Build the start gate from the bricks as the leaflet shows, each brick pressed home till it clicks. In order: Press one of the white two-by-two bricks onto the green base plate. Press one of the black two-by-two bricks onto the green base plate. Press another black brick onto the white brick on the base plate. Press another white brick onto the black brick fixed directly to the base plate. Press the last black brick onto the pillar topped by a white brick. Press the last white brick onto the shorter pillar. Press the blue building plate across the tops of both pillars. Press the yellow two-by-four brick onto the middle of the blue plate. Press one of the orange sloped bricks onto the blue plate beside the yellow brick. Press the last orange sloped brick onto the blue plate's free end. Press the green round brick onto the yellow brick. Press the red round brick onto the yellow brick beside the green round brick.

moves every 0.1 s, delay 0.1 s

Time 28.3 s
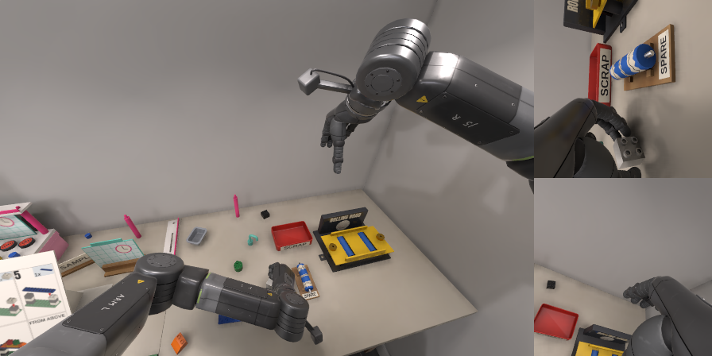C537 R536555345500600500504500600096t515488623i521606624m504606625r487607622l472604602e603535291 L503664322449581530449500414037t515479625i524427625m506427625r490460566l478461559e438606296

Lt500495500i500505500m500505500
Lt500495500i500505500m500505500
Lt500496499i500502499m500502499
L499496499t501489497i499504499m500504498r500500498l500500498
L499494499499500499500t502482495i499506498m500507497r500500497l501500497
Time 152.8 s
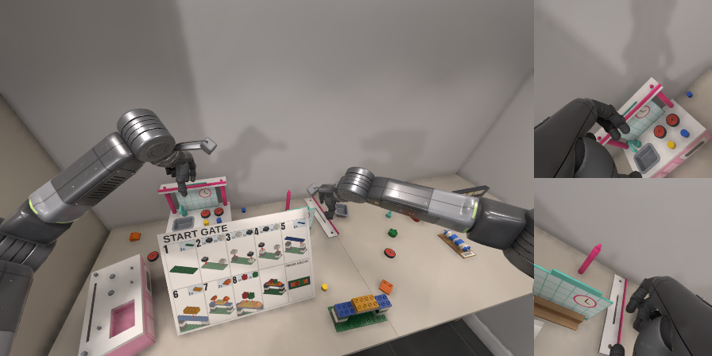C537 R549622364501600500495500600026t517518607i516575608m506543574r490540566l479539559e611562287 L443584352492600499511500401048t515485624i524422625m506422625r490460566l479461559e390571290

hold
hold
hold
hold
hold
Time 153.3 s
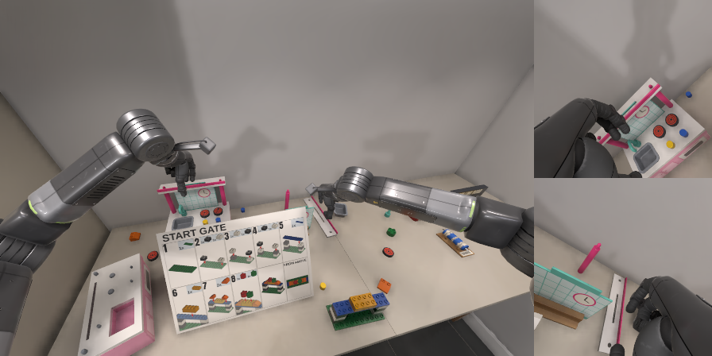C537 R548622365500600500495500600026t517518607i516575608m506543574r490540566l479539559e609563289 L442584353491600499511500401048t515485624i524422625m506422625r490460566l479461559e389571291

hold
hold
hold
Le504505502
Le508514503
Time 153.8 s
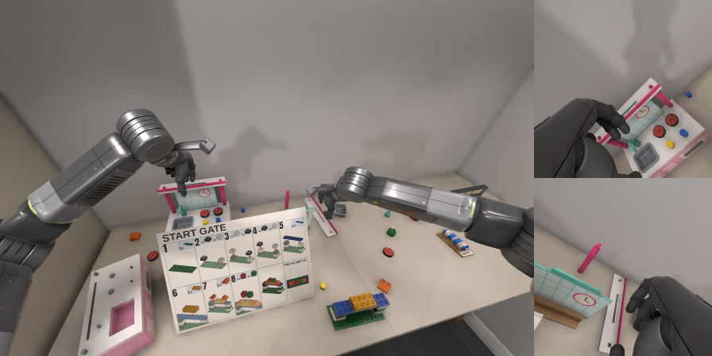C537 R548622365500600500495500600026t517518607i516575608m506543574r490540566l479539559e609563289 L442584353491600499511500401048t515485624i524422625m506422625r490460566l479461559e389571291

Le514523505
Le519527506
Le521527506
Le521525505
Le516518504
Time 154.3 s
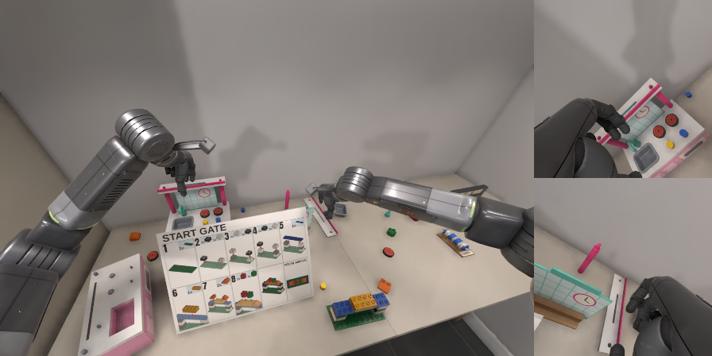C537 R548622365500600500495500600026t517518607i516575608m506543574r490540566l479539559e609563289 L442584353492600499511500401048t515485624i524422625m506422625r490460566l479461559e395581293

hold
hold
hold
L486505502e484495490
L470512505500499499500e468489479
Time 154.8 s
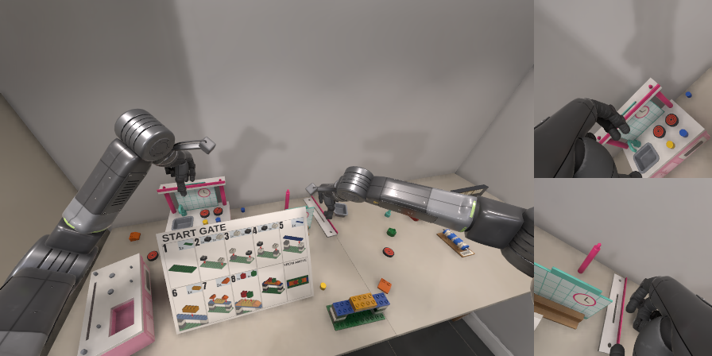C537 R548622365500600500495500600026t517518607i516575608m506543574r490540566l479539559e609562289 L442584353491600499510500401048t515485624i524422625m506422625r490460566l479461559e399586294

L455518508500498499500e460489470
L449520509500497498500e466496469
L447521509e472500469
L447522509500498499500
L448521510501498499500
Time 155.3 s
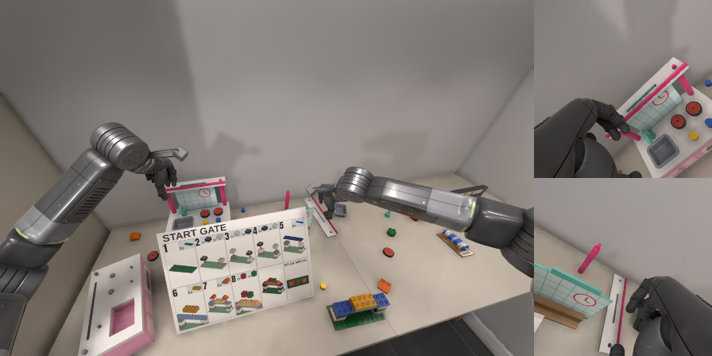C537 R548622365500600500495500600026t517518607i516575608m506543574r490540566l479539559e609563289 L422593357493600498513499401048t515485624i524422625m506422625r490460566l479461559e384583281

L448522510501497499500e486505477
L448521510501497499500
L448521510
L448522510501498499500
L449524509501498499500
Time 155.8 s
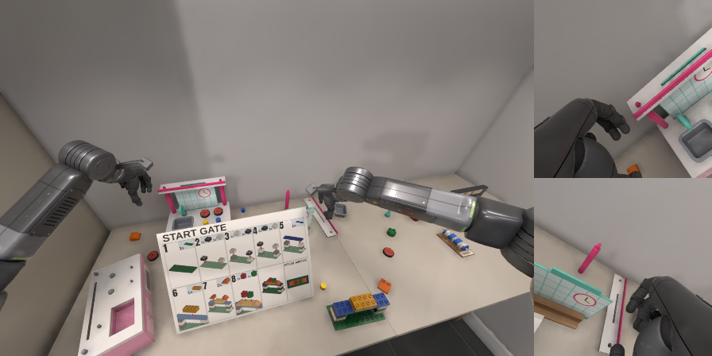C537 R548622365500600500495500600026t517518607i516575608m506543574r490540566l479539559e609563289 L396604363495600498517499401048t515485624i524422625m506422625r490460566l479461559e377584270

L452527509501497499500
L455531508
L460537508501498500500
L464542506500498500500
L471547505500497499500
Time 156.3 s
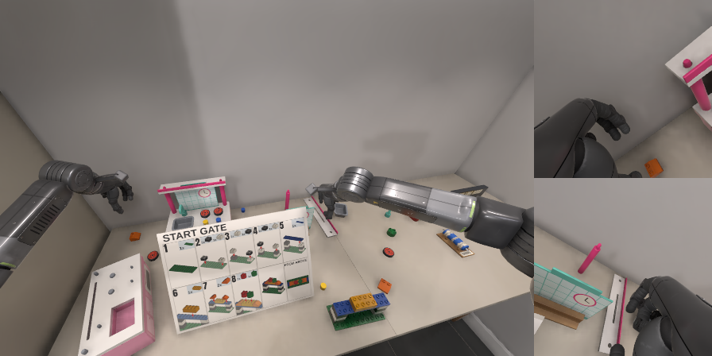C537 R548622365500600500495500600026t517518607i516575608m506543574r490540566l479539559e609563289 L373619367497600499520500402048t515485624i524422625m506422625r490460566l479461559e376586267

L477549504501497499500
L485551502
L490552501501498500500
L496545500501498499500
L498536499501497499500
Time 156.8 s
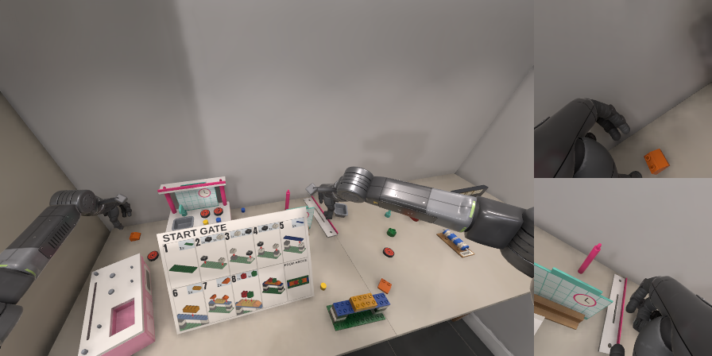C537 R548622365500600500495500600026t517518607i516575608m506543574r490540566l479539559e610563289 L361644370499600499524499403048t515485624i524422625m506422625r490460566l479461559e381593269

L500518499
L501506499
hold
hold
hold
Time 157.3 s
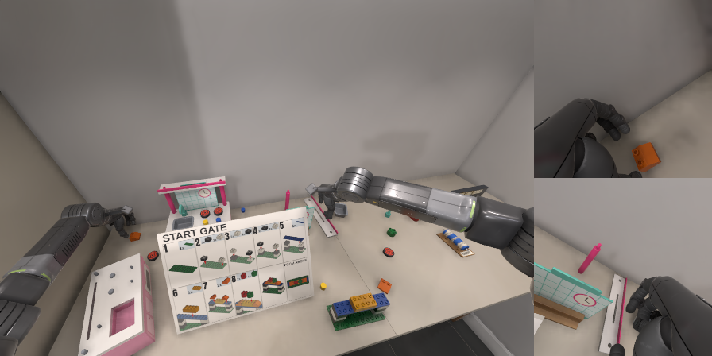C537 R548622365500600500495500600026t517518607i516575608m506543574r490540566l479539559e609563289 L361654370500600500527500404048t515485624i524422625m506422625r490460566l479461559e384596270

hold
L502497500
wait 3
L501507499
L502517499
L502523499500499500500
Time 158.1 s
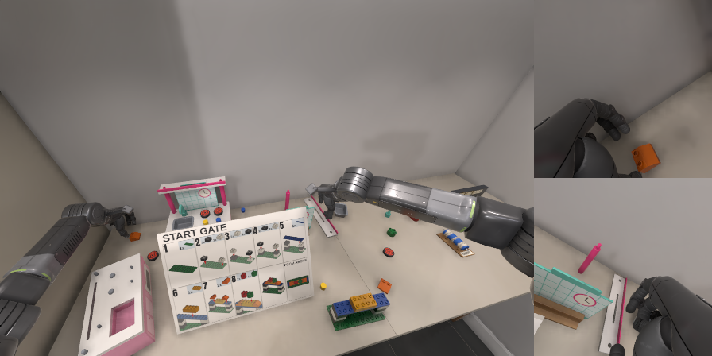C537 R548622365500600500495500600026t517518607i516575608m506543574r490540566l479539559e609563289 L361654370500600500527500404048t515485624i524422625m506422625r490460566l479461559e384596271

L502521499t500497500i500503500m500502500
L501517499t500495500i500505500m500504500
L501512499m500504500
L500506499t500496500i500504500m501504500
L501502499t500496500i500504500m501504500
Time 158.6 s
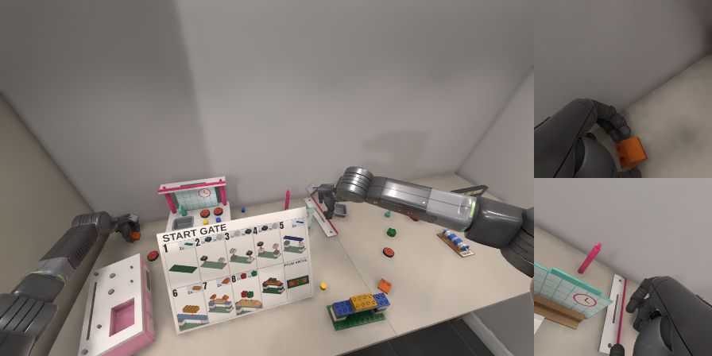C537 R548622365500600500495500600026t517518607i516575608m506543574r490540566l479539559e609563289 L361665370500600500528500404040t515481624i524426625m506426625r490460566l479461559e388599273

Lt500496500i500504500m500504500
L501499499t500496500i500504500m500504500
Lt500496500i500504500m500504500
Lt500496500i500504500m500504500
Lt500498500i499500500m499500500
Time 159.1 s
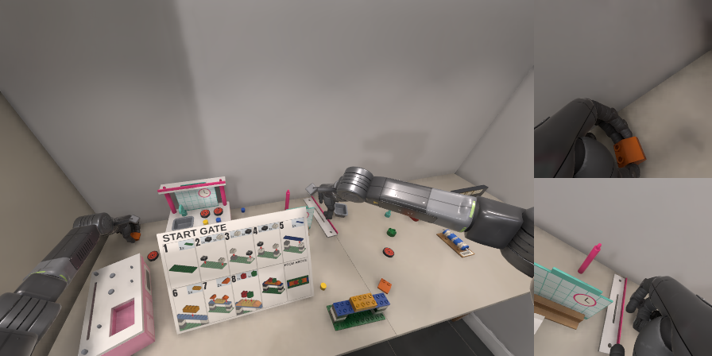C537 R548622365500600500495500600026t517518607i516575608m506543574r490540566l479539559e609563289 L361666370500600500528500404029t515476625i524432625m507432625r490460566l479461559e388600273

Lt501494498i499501499m500502499r500499498l500500499
Lt501493498r500500497l501500497
Li500504500m500504499r500500497
Lt500494499i500504500r500500497l501499497
L501490499r500500497
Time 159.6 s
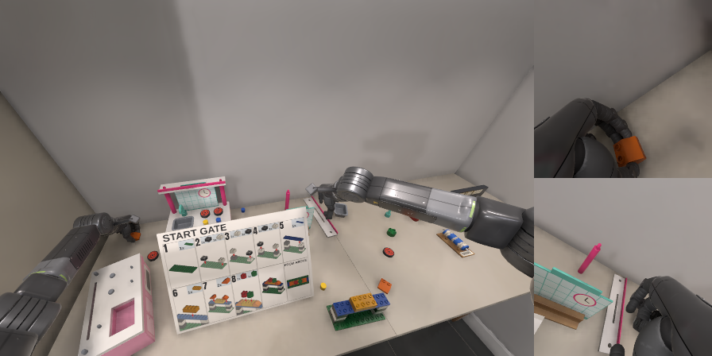C537 R548622365500600500495500600026t517518607i516575608m506543574r490540566l479539559e609563289 L361666370500600500528500404028t515475624i524432625m506432625r490460563l479461557e388600273

L501476499500501500500l500499498
L503459499500502500500r500499498l500499498
L505449497
L510444496500502500500e481482489
L515444495500503500500r499499499
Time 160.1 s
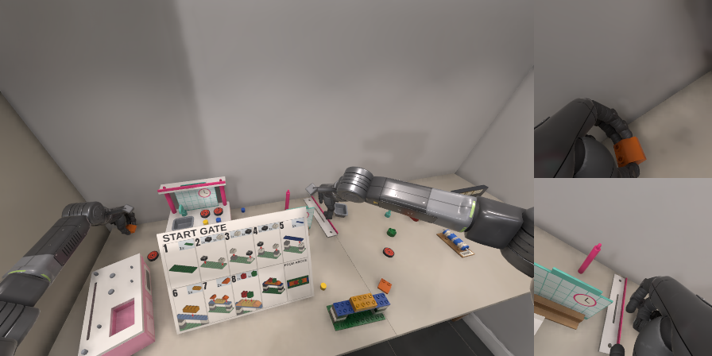C537 R548622365500600500495500600026t517518607i516575608m506543574r490540566l479539559e610563289 L362650369500600500526500403028t515475624i524432625m506432625r491459559l479459553e384596270

L521447494
L527449493499502500500
L532452492499502500500
L537456491500503500500
L541460489500503499500
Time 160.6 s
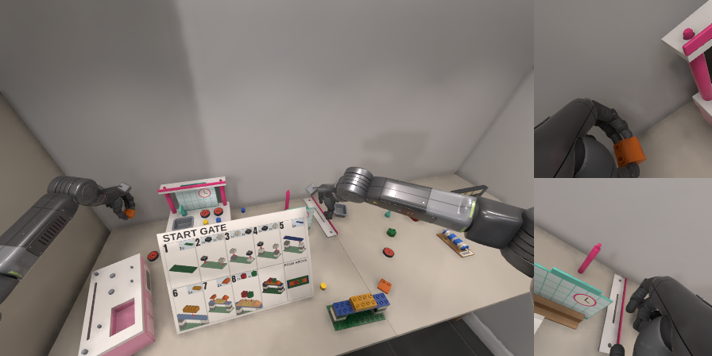C537 R548622365500600500495500600026t517518607i516575608m506543574r490540566l479539559e609563289 L374626367499600500522500402028t515475624i524432625m506432625r490458559l479459553e377589265

L544464488500503499500
L546467488
L548470488500502500500
L550471487500503500500
L549472487500503500500
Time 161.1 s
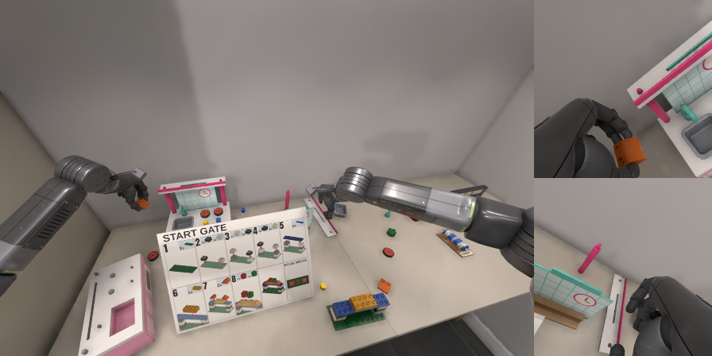C537 R548622365500600500495500600026t517518607i516575608m506543574r490540566l479539559e609563289 L396609361500600500518500402028t515475624i524432625m506432625r490458559l479459553e376587266

L549472487499503500500
L550472487499503499500
L550471487
L549472487500502500500
L547472488500503500500e518494528
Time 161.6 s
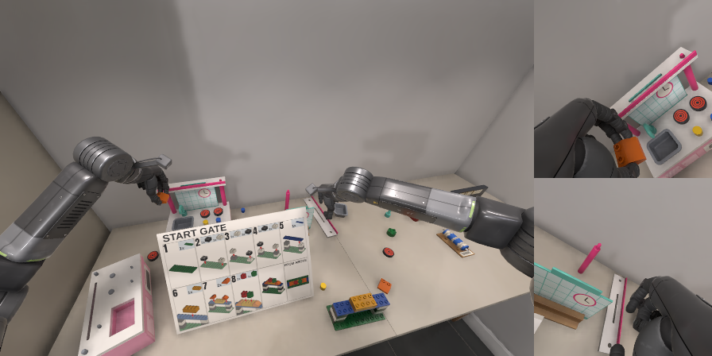C537 R548622365500600500495500600026t517518607i516575608m506543574r490540566l479539559e609563289 L420596355500600500514500401028t515475624i524432625m506432625r490458559l479459553e381587275

L546473488e519491528
L541476489500502500500e513484524
L535479490500503500500t499494499e508477519
L523486492e503480512
L511492496e501489506
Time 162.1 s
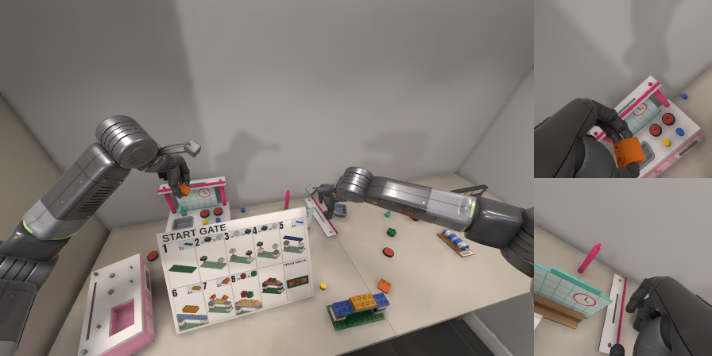C537 R548622365500600500495500600026t517518607i516575608m506543574r490540566l479539559e609563289 L440585350499600500509500400028t514475624i524432625m506432625r490458559l479459553e388581287

hold
hold
hold
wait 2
L500500498
hold
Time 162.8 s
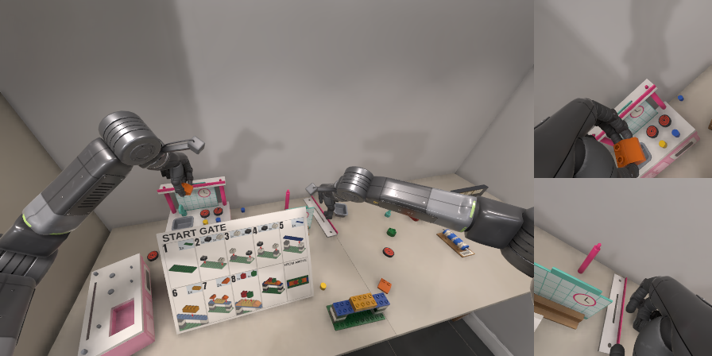C537 R548622365500600500495500600026t517518607i516575608m506543574r490540566l479539559e609562289 L442584350500600500509500400028t514475624i524433625m506432625r490458559l479459553e388578288

hold
L499499499
hold
L500499499
hold
B498495502
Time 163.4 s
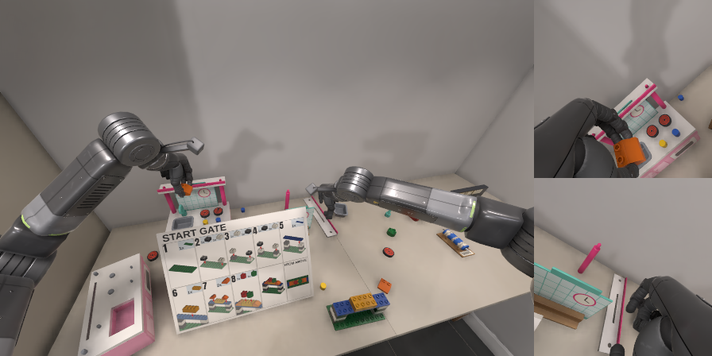C537 R548622365500600500495500600026t517518607i516575608m506543574r490540566l479539559e609563289 L441584349500600500509500400028t514475624i524433625m506432625r490458559l479459553e388578288

Lt501494499 B494486507
B489476512
B485466516
B482457519
B479449523
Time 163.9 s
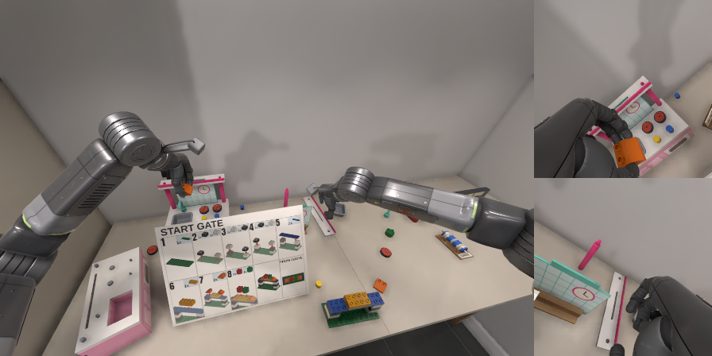C537 R549622364501600500495500600026t517518607i516575608m506543574r490540566l479539559e612562287 L442584349500600500509500400028t514475624i524433625m506432625r490458559l479459553e390578288

B477443526
B475439528
B474437530
B474437530
B474437530
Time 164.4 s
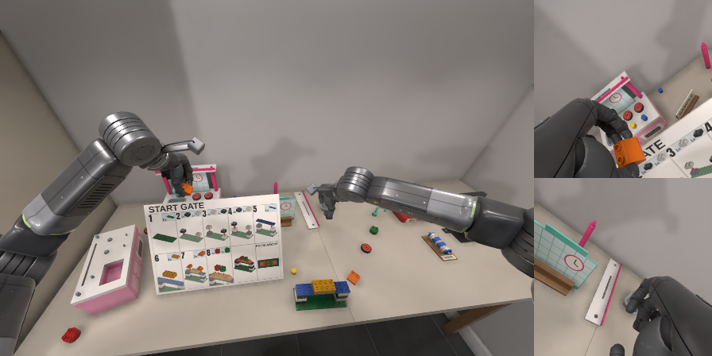C537 R548622365500600500495500600026t517518607i516575608m506543574r490540566l479539559e609563289 L442584349500600500509500400028t514475624i524433625m506432625r490458559l479459553e388578288

B475439528
B476442527
B479449524
B481456521
B485464516
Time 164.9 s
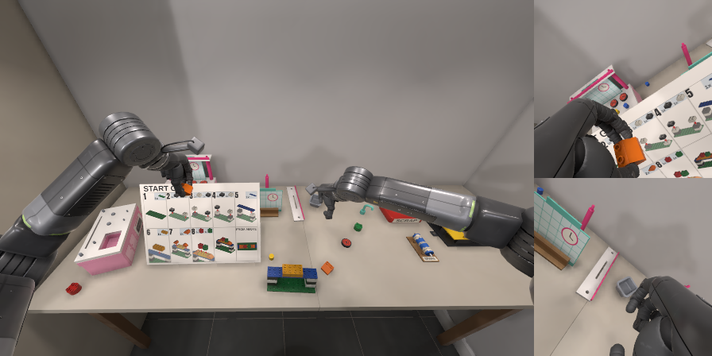C537 R548622365500600500495500600026t517518607i516575608m506543574r490540566l479539559e608563289 L441584350500600500509500400028t514475624i524433625m506432625r490458559l479459553e387578289

B489473512
B493484508
hold
hold
hold
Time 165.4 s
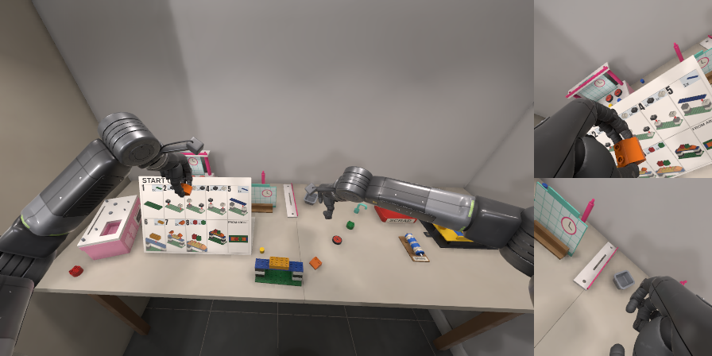C537 R547622365500600500495500600026t517518607i516575608m506543574r490540566l479539559e607563290 L440584350499600500509500400028t514475624i524433625m506432625r490458559l479459553e386578288

hold
hold
hold
hold
hold
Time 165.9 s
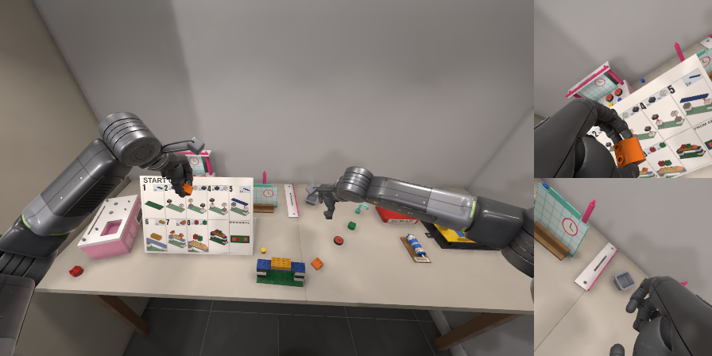C537 R548622365500600500495500600026t517518607i516575608m506543574r490540566l479539559e609562289 L441584349500600500509500400028t514475624i524433625m506432625r490458559l479459553e388578288

hold
hold
hold
L513506495500501500500
L526515492500502500500
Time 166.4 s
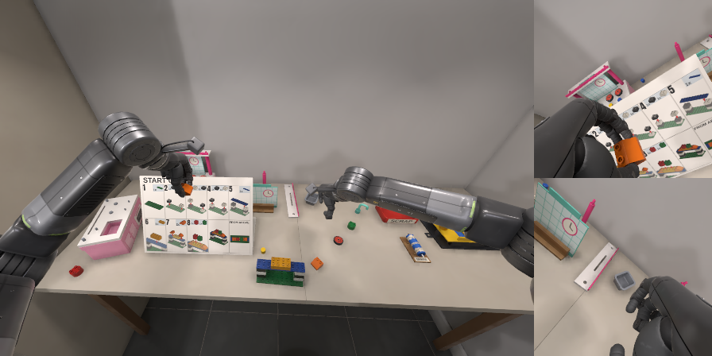C537 R548622365500600500495500600026t517518607i516575608m506543574r490540566l479539559e609563289 L441584350500600500509500400028t514475624i524433625m506432625r490458559l479459553e388578288

L539523489500503500500
L544526488500503500500
L547527487500503500500
L547528487500503500500
L547527487500503500500
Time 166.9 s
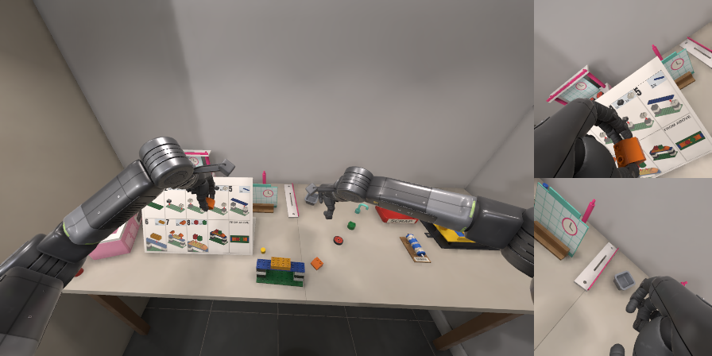C537 R548622365500600500495500600026t517518607i516575608m506543574r490540566l479539559e609563289 L459595345500600499505499400028t514475624i524433625m506432625r490458559l479459553e397585293

L546528487500503500500
L546528488
L546528488500502500500
L546528487500503500500e532514506
L546528487501504500500e532513505
